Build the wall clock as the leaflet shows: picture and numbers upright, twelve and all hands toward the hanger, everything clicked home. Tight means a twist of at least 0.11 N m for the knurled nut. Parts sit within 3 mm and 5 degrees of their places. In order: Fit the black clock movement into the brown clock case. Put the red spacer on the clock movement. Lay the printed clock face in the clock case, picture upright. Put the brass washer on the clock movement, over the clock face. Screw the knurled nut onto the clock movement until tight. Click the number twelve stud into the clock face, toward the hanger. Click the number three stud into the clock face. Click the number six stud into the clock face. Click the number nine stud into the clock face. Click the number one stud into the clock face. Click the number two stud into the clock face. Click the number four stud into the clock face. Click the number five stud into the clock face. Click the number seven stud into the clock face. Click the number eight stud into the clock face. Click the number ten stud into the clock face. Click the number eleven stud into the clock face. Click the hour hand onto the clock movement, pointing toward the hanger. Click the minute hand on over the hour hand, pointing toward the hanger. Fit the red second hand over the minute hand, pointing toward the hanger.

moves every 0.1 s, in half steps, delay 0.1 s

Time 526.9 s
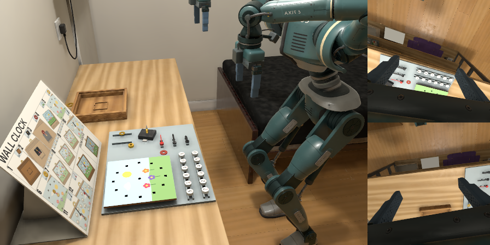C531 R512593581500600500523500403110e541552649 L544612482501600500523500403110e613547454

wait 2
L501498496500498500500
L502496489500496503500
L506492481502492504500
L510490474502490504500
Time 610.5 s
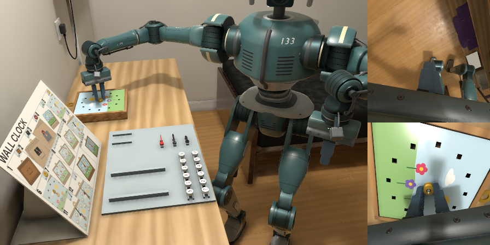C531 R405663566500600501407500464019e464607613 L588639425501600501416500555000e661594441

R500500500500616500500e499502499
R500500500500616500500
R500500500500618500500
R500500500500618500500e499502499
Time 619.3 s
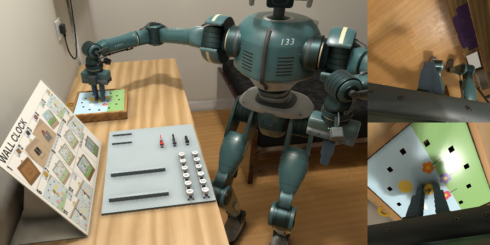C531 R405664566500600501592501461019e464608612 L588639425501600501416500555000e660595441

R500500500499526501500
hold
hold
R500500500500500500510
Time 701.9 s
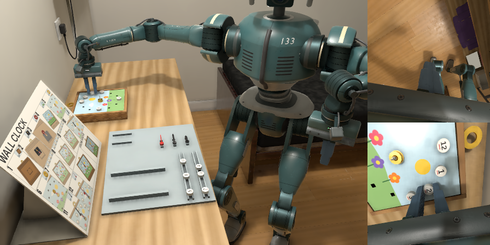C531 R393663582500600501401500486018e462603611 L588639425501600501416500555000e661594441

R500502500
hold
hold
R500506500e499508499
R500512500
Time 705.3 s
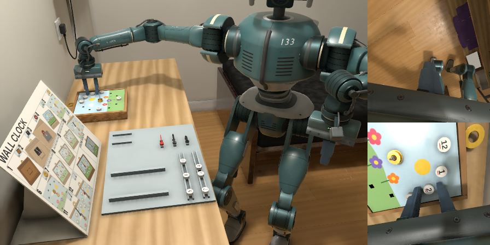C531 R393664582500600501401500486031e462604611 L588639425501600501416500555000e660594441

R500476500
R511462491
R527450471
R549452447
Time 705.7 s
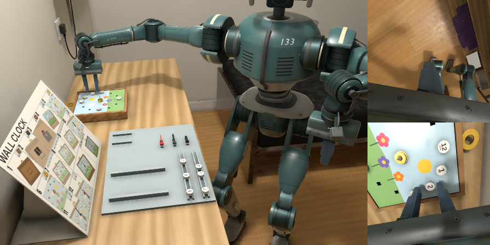C531 R396657579500600501401500486031e463604612 L588639425501600501416500555000e660594441

R570464426e510506512
R585480410e506512505
R589490402
R590498401
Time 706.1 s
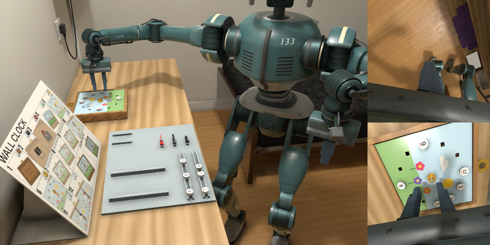C531 R412651562499600502401499486031e465605614 L588639425501600501416500555000e660594441

R592502402
R593500401
R592500399
R593502398499498499500
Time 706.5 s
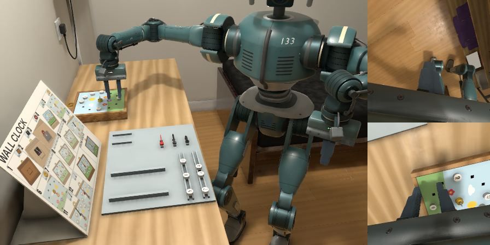C531 R431651541499600502401499486031e461602609 L588639425501600501416500555000e660594441

R592502399
R593500401
R590500401
R590500401
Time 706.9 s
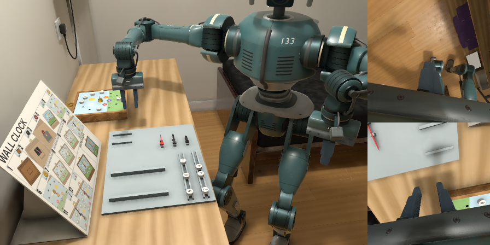C531 R450651520499600501401499486031e453598594 L588639425501600501416500555000e660594441

R590500401e468474393
R592500402e475472383
R590500401e485468376
R592500402
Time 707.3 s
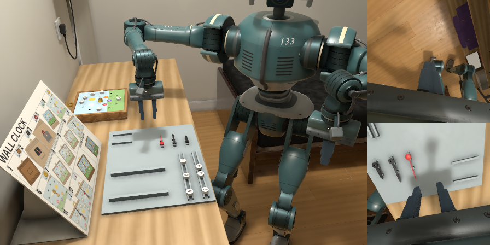C531 R469651500499600501401499486031e447592570 L588639425501600501416500555000e660594441

R590498401
R590500401
R589502402
R590506404
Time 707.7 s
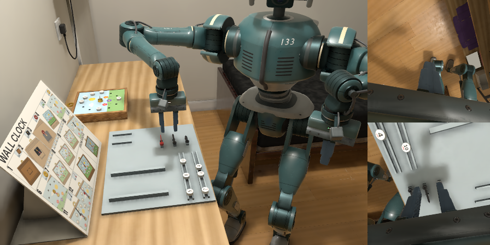C531 R488651479499600501401499486031e450589543 L588639425501600501416500555000e660594441

R587512404e551496378
R578526414e552500398
R561542432
R540548455
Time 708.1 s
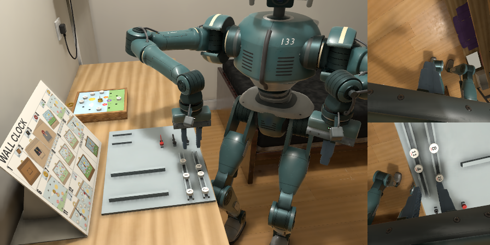C531 R504657461499600502401500486031e461589520 L588639425501600501416500555000e660594441

R519544477
R504532493
R499516499
hold
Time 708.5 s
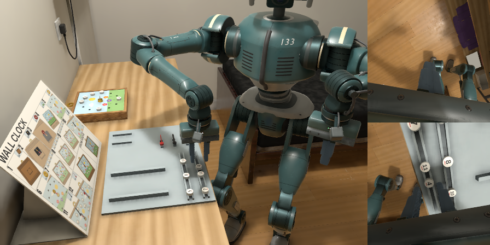C531 R507663458499600501401500486031e463593517 L588639425501600501416500555000e660594441

hold
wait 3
R499498499
hold
hold
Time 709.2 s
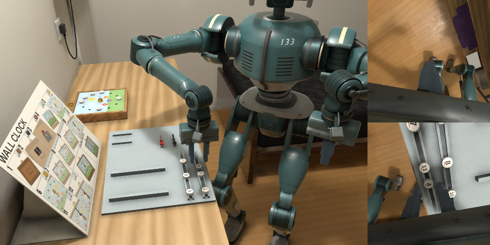C531 R506663458499600501401500486031e463593517 L588639425501600501416500555000e660594441

hold
R500514500
R500528500500498500500
R500532500
R500526500
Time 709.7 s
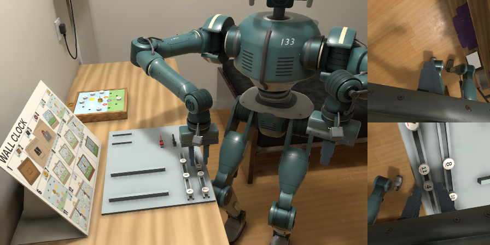C531 R507667458499600501401500485031e463595516 L588639425501600501416500555000e660594441

R500514500
R500506500
hold
hold
R500500500501500499469
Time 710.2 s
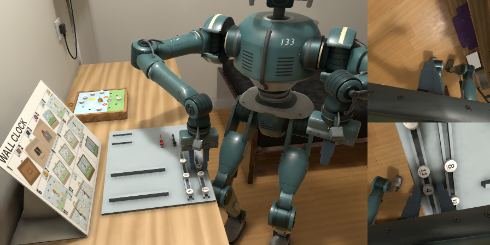C531 R507669458499600501401500485031e463596516 L588639425501600501416500555000e660594441

hold
R500500500500500500500
hold
hold
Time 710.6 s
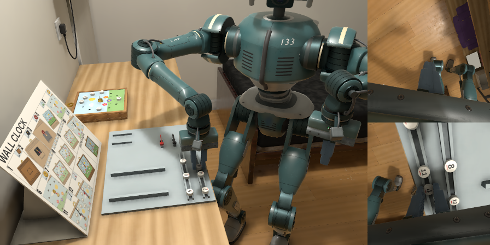C531 R507669458500600501401500485018e463596516 L588639425501600501416500555000e660594441

hold
R500484500
R499464504
R491440513
R477428530
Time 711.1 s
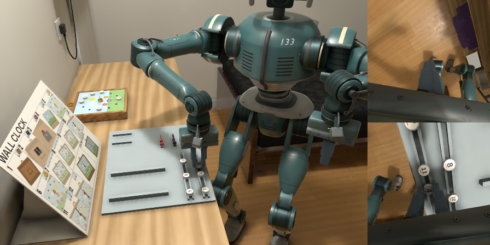C531 R506665459500600501401500485018e462593518 L588639425501600501416500555000e660594441

R454434561
R435450587
R423472603
R419488610e453498632
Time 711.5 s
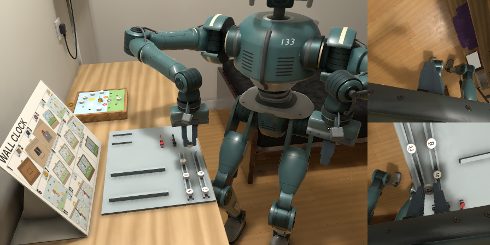C531 R496652472500600500401500485018e452589537 L588639425501600501416500555000e660594441

R417498612e465506637
R416500610e478514641
R416502610
R417502612
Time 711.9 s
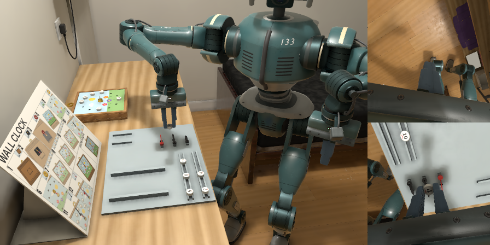C531 R479651495500600500401500485018e447591567 L588639425501600501416500555000e660594441

R417502612
R416502610
R416502610
R416502610503500500500
